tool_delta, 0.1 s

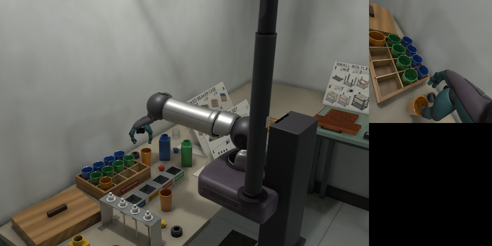R -206 882 1651, 0 100 0, -99 0 12, 57, tips 15 11 125, 24 82 125, 6 83 125, -10 40 66, -22 39 60. Base. Camera 1026, 0 43 90, 100 0 0

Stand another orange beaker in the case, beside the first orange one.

R477491506500500501501t500500499i500501500m500500500r500500500l501500500
